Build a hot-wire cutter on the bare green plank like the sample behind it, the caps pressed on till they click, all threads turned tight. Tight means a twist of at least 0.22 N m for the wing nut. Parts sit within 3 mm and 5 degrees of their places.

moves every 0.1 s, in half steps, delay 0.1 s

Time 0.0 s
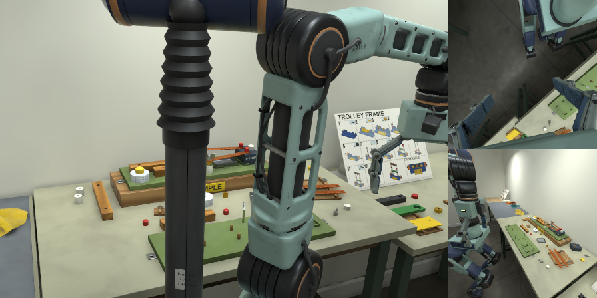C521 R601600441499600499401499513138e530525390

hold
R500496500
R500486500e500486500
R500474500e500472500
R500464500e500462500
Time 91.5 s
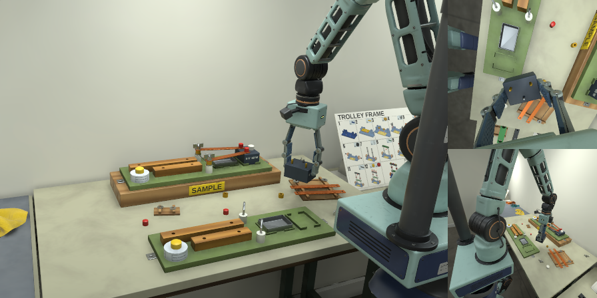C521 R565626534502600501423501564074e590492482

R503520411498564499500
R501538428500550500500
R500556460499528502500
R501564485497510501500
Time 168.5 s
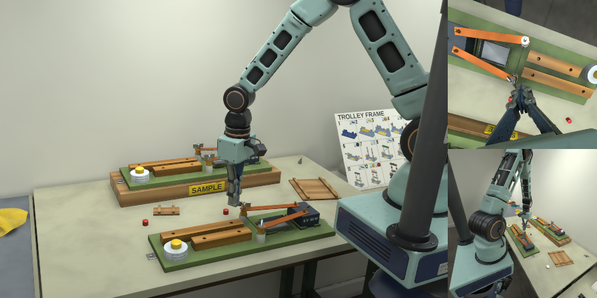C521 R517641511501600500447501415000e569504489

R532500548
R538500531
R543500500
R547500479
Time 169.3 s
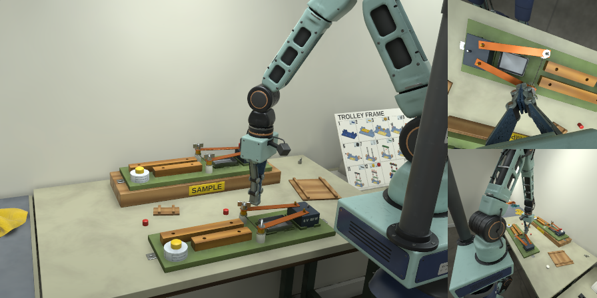C521 R531641512500600501446501416000e577500490

R467500454
R462500469
R458502499
R453500521
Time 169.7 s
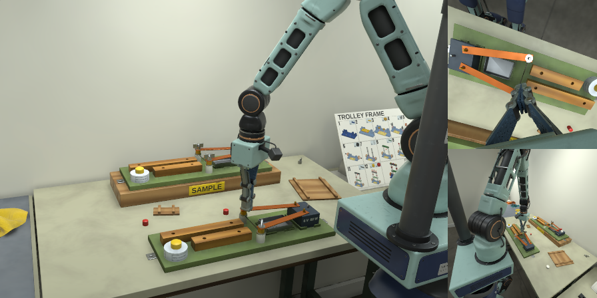C521 R524641504501600501447501415000e573500486

R456500529
R472500537
R500502543
R515500537
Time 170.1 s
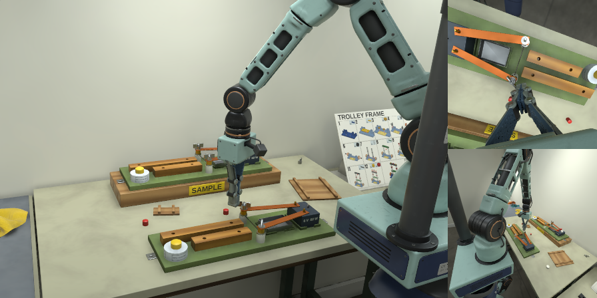C521 R518642512501600500447501415000e569504490

R510500521
R504500506
hold
hold
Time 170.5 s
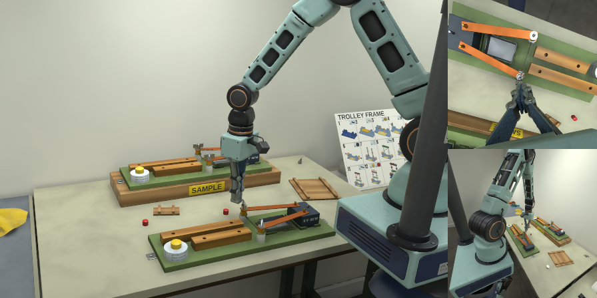C521 R519642515500600500446500416000e570504492

R501500498500500500540
R501500498500500500540
R500500500500500500540
R500500500500500500540
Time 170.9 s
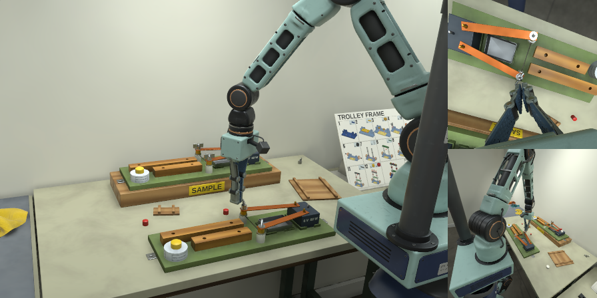C521 R519641514500600500447500415009e570504491

R500500500500500500529
hold
hold
hold
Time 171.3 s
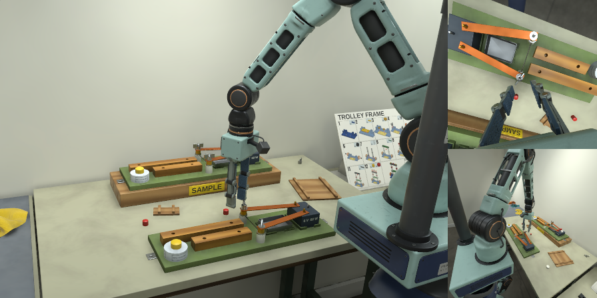C521 R519641514500600500447501415044e570504491

R506500496
R516500490
R523500485
R523500485
R517500489
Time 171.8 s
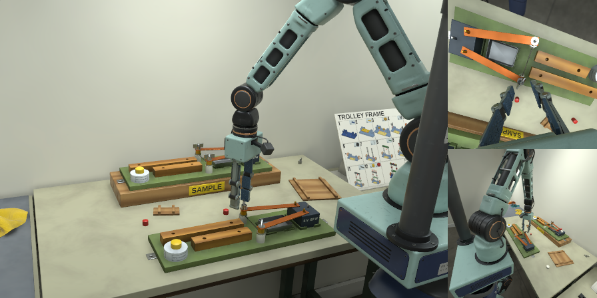C521 R522642513500600500447501415044e572502490

hold
hold
hold
hold
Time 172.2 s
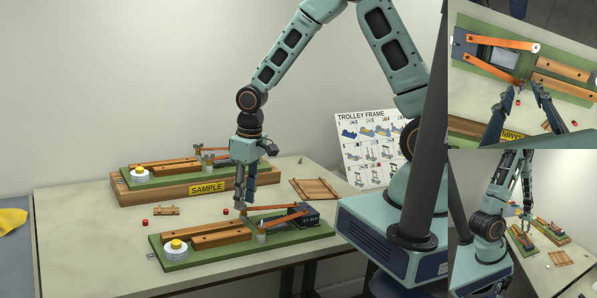C521 R524642511500600500447501415044e573501489

R500500500500544500473
R500500500500590500500
R500500500500604500500
R500500500500604500500
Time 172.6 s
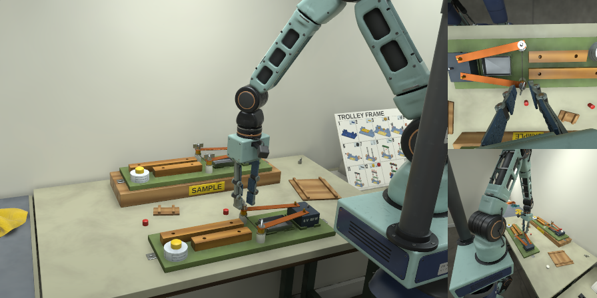C521 R524642511501600500416501446027e571501487

R500500500500606500500
R500500500500604500500
R500500500500606500500
R502500501500606500500
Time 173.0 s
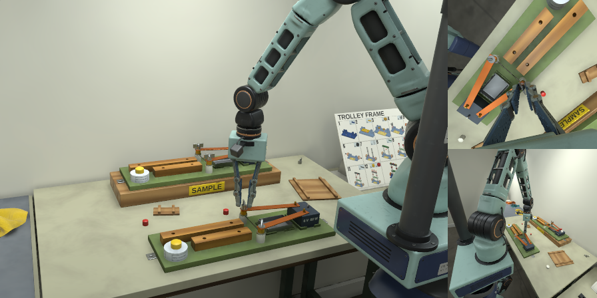C521 R524641511501600500403501523017e568502481

R502500501500606500500
R500500500500602500500
R500500500500580500500
R500500500500554500500
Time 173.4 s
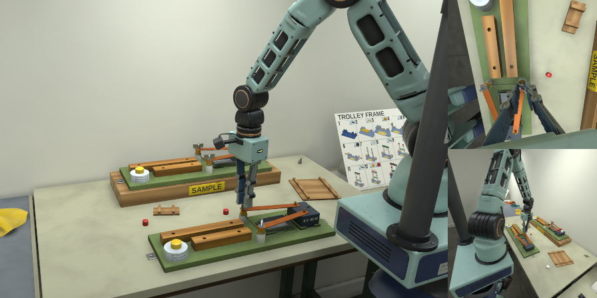C521 R524641511501600499447501585017e564503475

R500500500500534500500
R500500500501522498500
hold
R500502500500502500500
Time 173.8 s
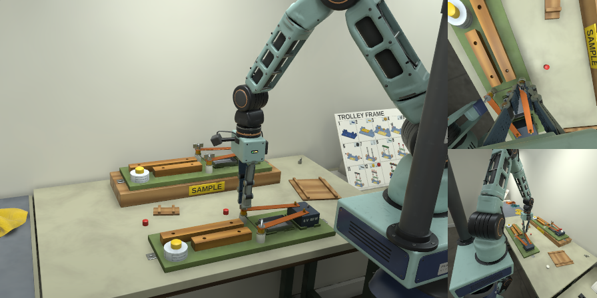C521 R524641511502600499469501595017e562503472

hold
hold
R500500500500520500500
R500500500500538500500
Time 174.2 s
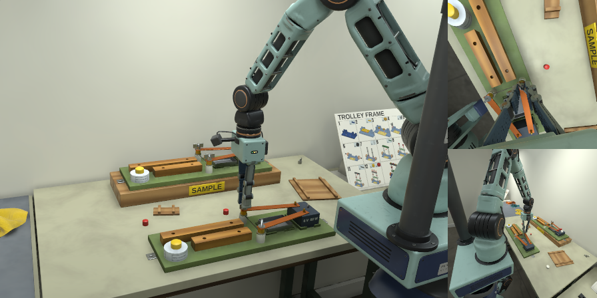C521 R524642511501600499471501596017e562503472

R500500500500534500500
R500500500500522500500
R500500500500512500500
R500500500500506500496
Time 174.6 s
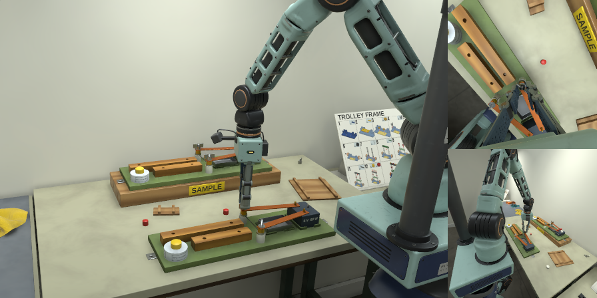C521 R524642511501600499491501600020e561504471

hold
hold
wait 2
R500500500500504500510
hold
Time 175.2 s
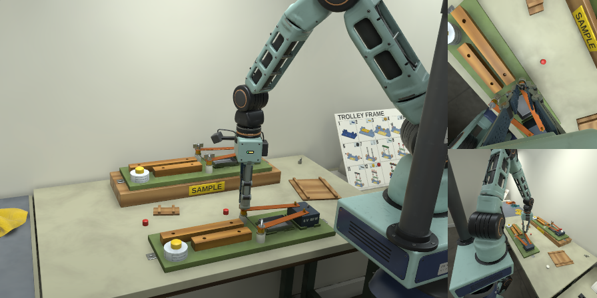C521 R524642511501600499491501600020e561504471

hold
hold
hold
hold
R502480501
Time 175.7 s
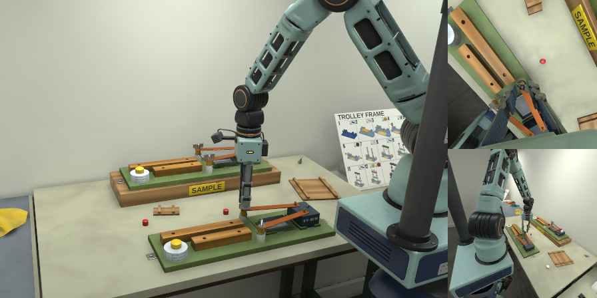C521 R524642511501600499493501600030e561504470

R502460501
R501456498
R498464499
R499478502
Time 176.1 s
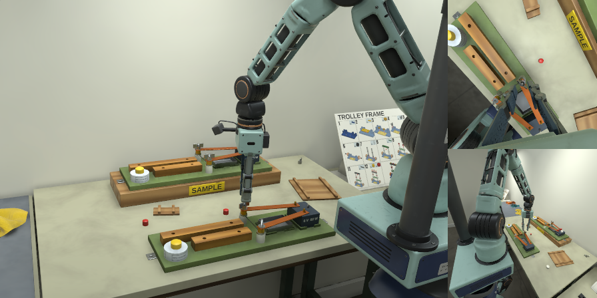C521 R524635511501600499493501600030e565501469

hold
hold
hold
hold
B501501500
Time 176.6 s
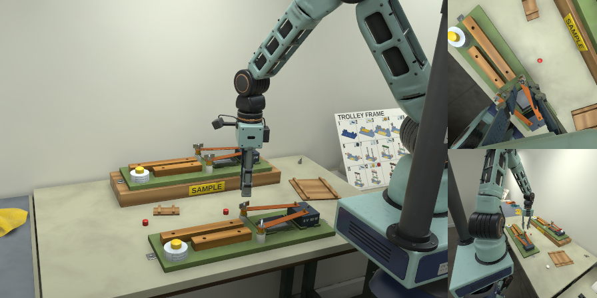C521 R524632511501600499493501600030e567500468

B505505500
B511513500
B516519500
B516519500
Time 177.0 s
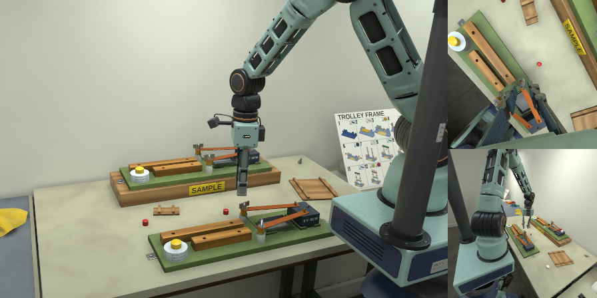C521 R520632513501600499493501600030e564500469

B512514500
hold
hold
hold
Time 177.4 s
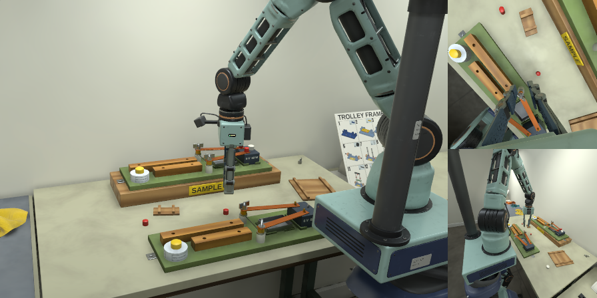C521 R513632514502600499493501600030e556500471

hold
hold
hold
R501470503500498500521
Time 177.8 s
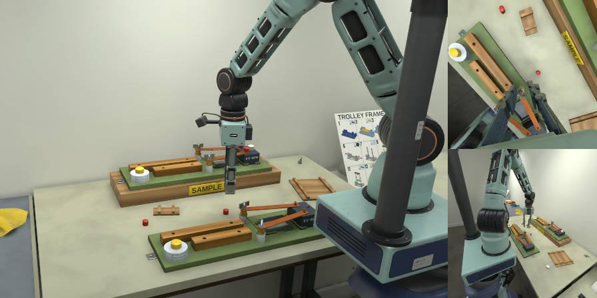C521 R514632514501600499493501600030e556500471

R506444510500494500500
R525444540500476500500
R542462571500456500500
R551482589498444499500
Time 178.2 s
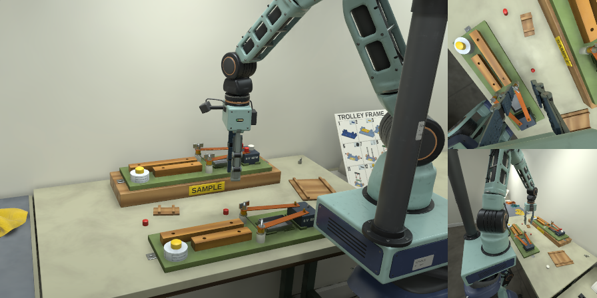C521 R517622520501600500480501598051e562496471

R554496593500442500500
R553504594500440500500
R554506593500440500500
R554506593500440500500
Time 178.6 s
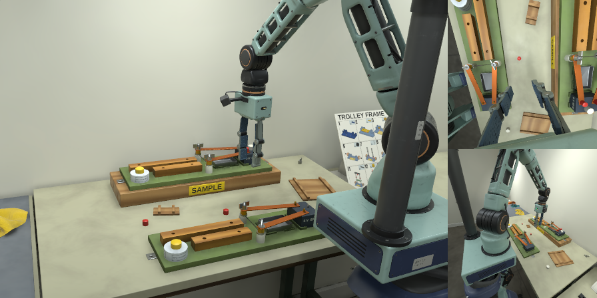C521 R529621541501600499440502580051e566496482

R555504595502440501500
R555506595502440501500
R555506591500440500500
R554504593500440500500
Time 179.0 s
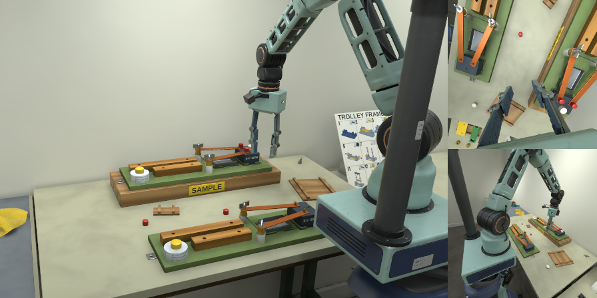C521 R541623561501600498411501545051e568500496

R553504594502440501500
R554506593502440501500
R555506594502440501500
R555504594502440501500
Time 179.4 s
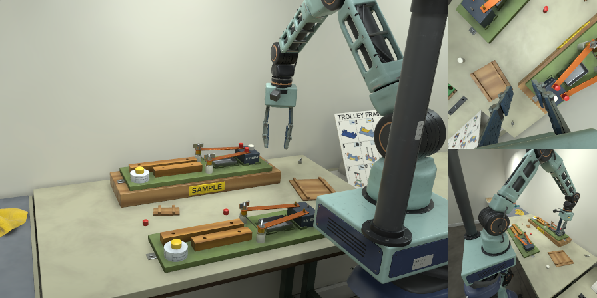C521 R553624582501600498400501501051e572506510

R553504594502440501500
R553506594503440499500
R552506592502442501500
R554504593502440501500
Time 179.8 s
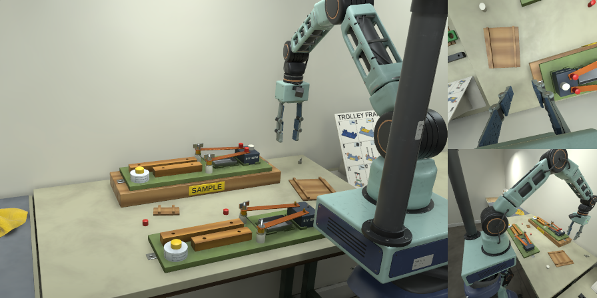C521 R564625603501600498410500456051e579515525

R554506593502440501500
R554508593503442499500
R551512589503444499500
R544526576502452501500
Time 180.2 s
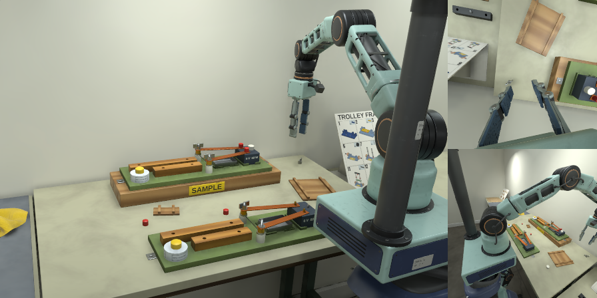C521 R576626623501600498438499422051e588530539

R535544563502460501500
R518562539502476501500
R504570513
R501566503503500499500
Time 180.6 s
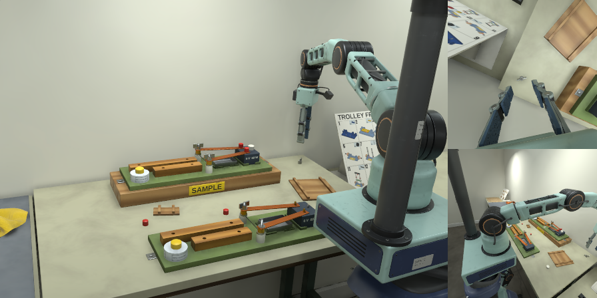C521 R582639634500600498459498409051e593552550

R499552502
R499530502
hold
R500500500
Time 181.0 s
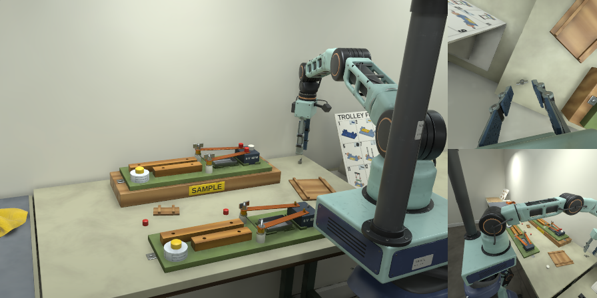C521 R582647634500600499459499409051e593555550

hold
hold
hold
R500520500
R500540500500502500500
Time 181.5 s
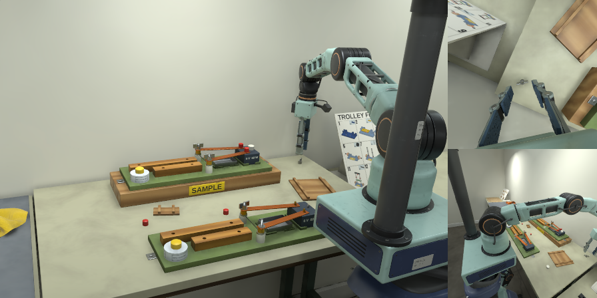C521 R582647634500600499459499409051e593555550

R501548498
R502540501503502499500
R500524500
hold
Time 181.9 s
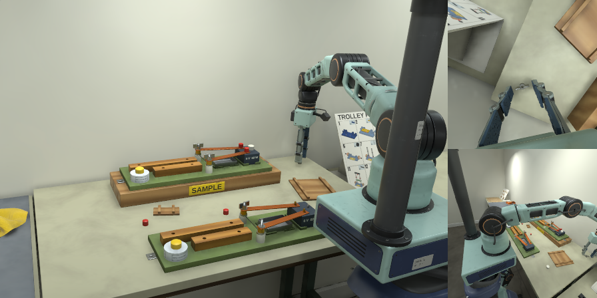C521 R583656634501600499458500409051e593559551

R500500500
hold
R500500500500500500475
hold
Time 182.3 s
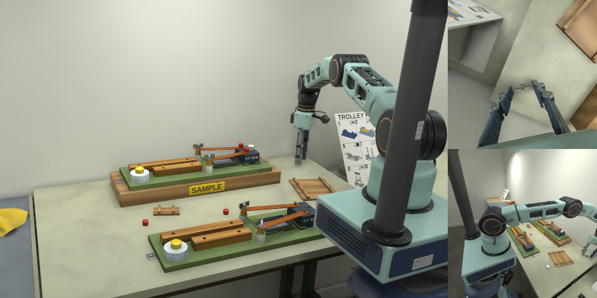C521 R583657634501600500457500410051e593559551

hold
hold
hold
hold
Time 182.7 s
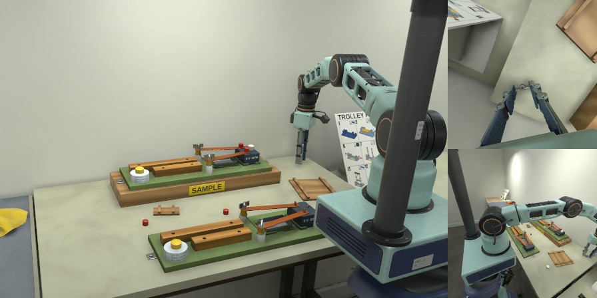C521 R582657634501600500457500410035e593559551

hold
hold
R500486500
R500472500
R501470498
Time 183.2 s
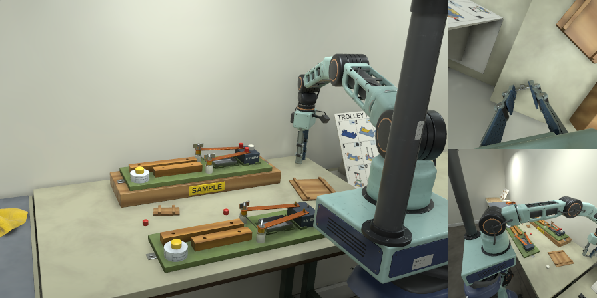C521 R582656634501600500457500410035e593558551

R501476498
R500486500
hold
hold
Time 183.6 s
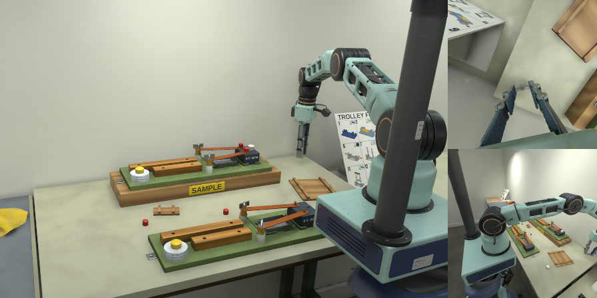C521 R583650634501600500457500410035e593555550

hold
B499500500
B490499500
B476498500
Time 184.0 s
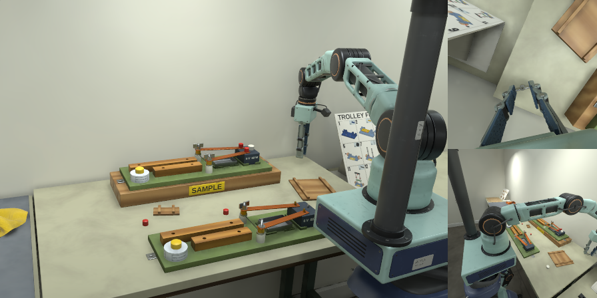C521 R583651633501600499457500410035e593555549

R503496499 B465496500
B464496500
B474497500
hold
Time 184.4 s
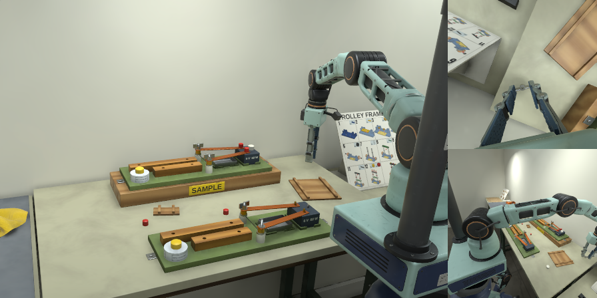C521 R590650621501600500457500410035e599555539

hold
hold
hold
hold
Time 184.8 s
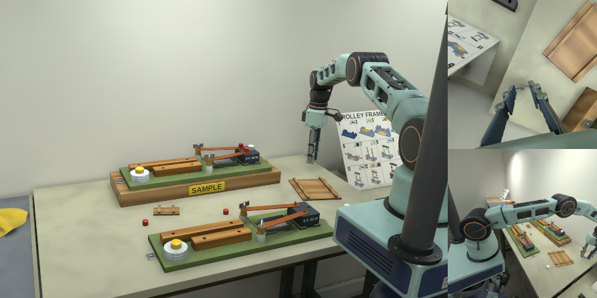C521 R590650621501600500457500410035e601555537

hold
R489496477
R478492451
R468486427
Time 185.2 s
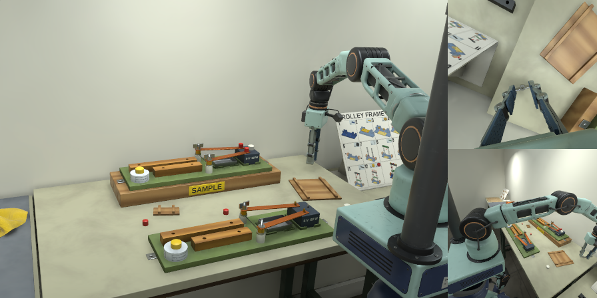C521 R588650616501600500457500410035e599547535

R463484414
R461484406
R462486404
R462486404
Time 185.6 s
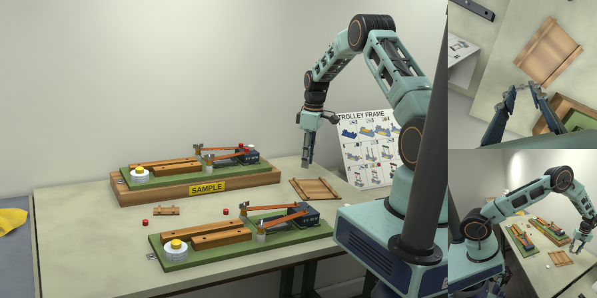C521 R581647598501600501457501410035e596531527

R462486407
R462486408
R460486407
R460486407
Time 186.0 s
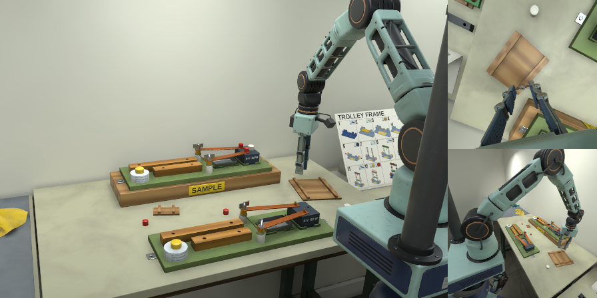C521 R572643578501600501457501410035e592517515

R460486407
R460484407
R462484408
R462486408
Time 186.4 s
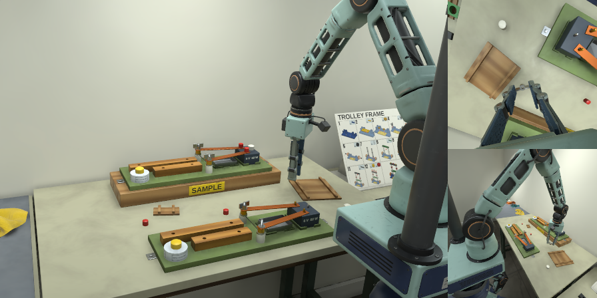C521 R564640557501600501457501410035e588507503

R462486408
R462486408
R462486408
R462486408
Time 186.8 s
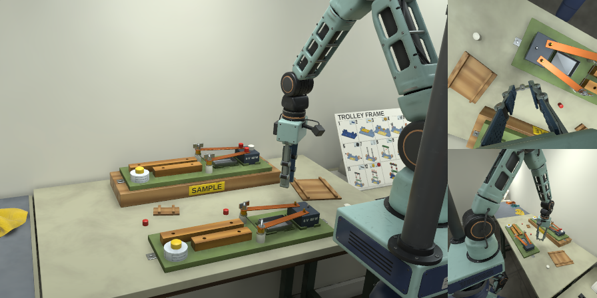C521 R555637537501600501457501410035e586500491

R460484407
R460484407
R460486407
R460486407
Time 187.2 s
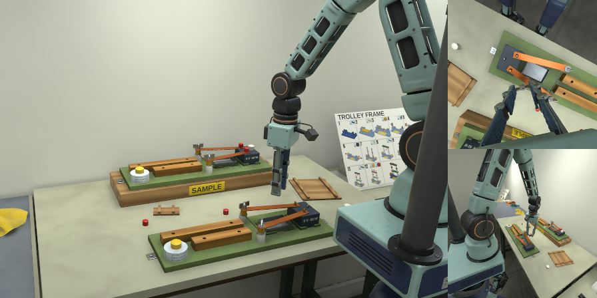C521 R545633514501600501457501410035e584494476

R461486410
R462490411496500500500
R465496415
R471510434
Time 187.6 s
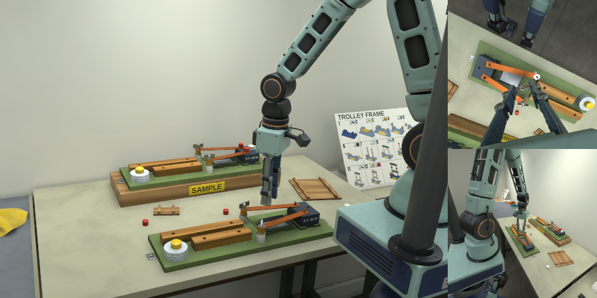C521 R538631496502600500457500410035e584492470

R479522453
R489520477
R498508495500500500500
hold
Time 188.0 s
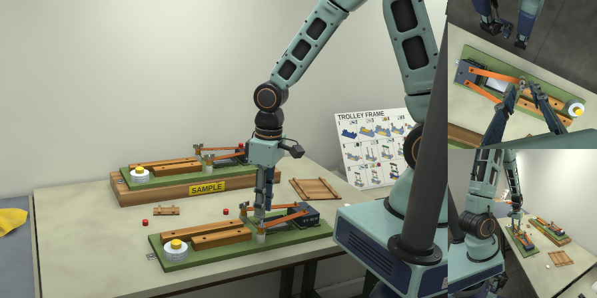C521 R534635488502600499457500410035e580493467

hold
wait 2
R500506500
R500514500
R500518500
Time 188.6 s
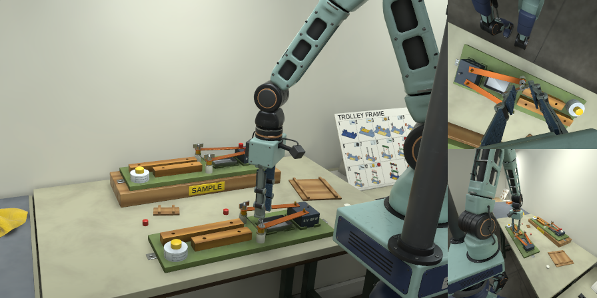C521 R534635488502600500457500410035e580493468

R500516500
R500510500
hold
hold
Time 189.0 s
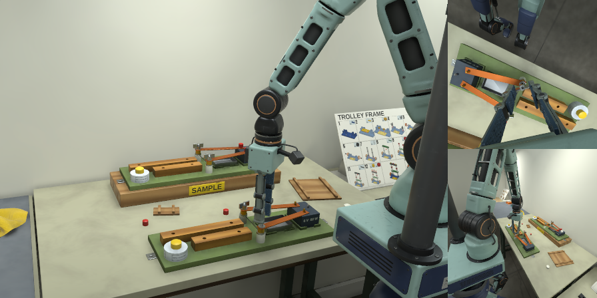C521 R534638488502600500457500410035e578495469

hold
R500508500
R500516500
R500514500
hold
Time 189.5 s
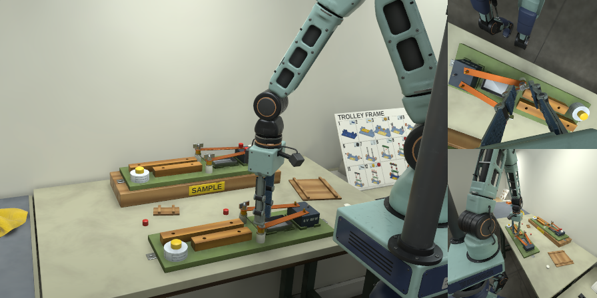C521 R535640488502600500457500410035e576495470

hold
R500500500498500499510
R500500500498500499509
hold
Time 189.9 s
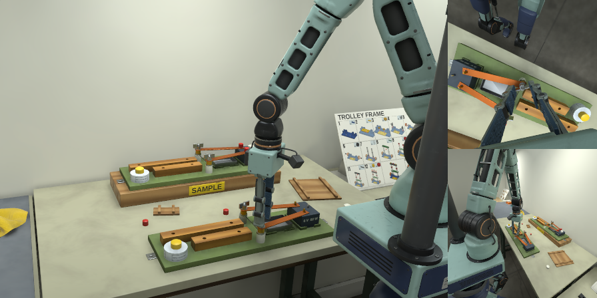C521 R535640488502600499457500410036e576496470

hold
R494500504502500501500
R482502509503500504500
R474502511
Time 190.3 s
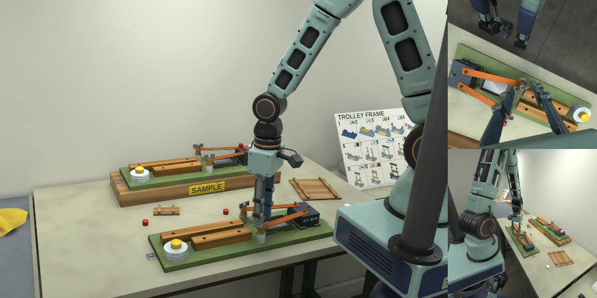C521 R534640489502600499457500410044e575496470

R474500511
R479500510
hold
hold
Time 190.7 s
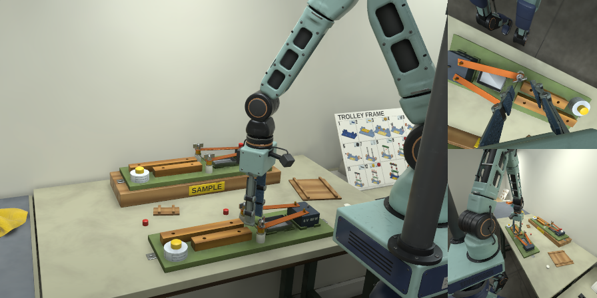C521 R529641491501600500457500410044e573497472

hold
R500500500500500500460
R500500500500500500460
R500500500500500500460
